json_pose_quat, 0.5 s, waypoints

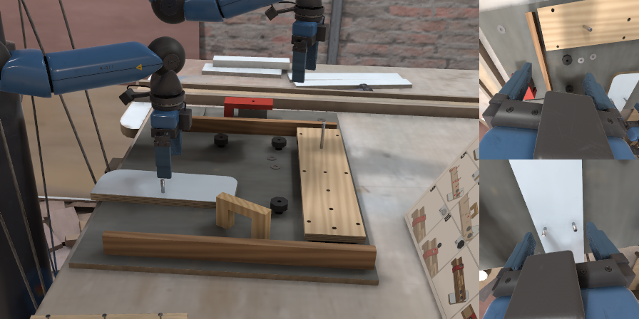R 333 34 891, -1 0 -100, 27 -96 0, 94. L 521 370 1013, 0 0 -100, 0 -100 0, 94. Base. Camera 829 -846 1411, -32 83 -46, 93 37 2
{"right": {"position": [0.333, 0.034, 0.891], "rotation": [0.001, -0.990, -0.138, 0.003], "gripper": 0.094}, "left": {"position": [0.521, 0.370, 1.013], "rotation": [0.000, 1.000, 0.000, 0.000], "gripper": 0.094}, "base": [0.000, 0.000, 0.000]}

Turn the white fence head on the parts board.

{"right": {"position": [0.329, 0.035, 0.847]}, "left": {"position": [0.520, 0.370, 1.014]}}
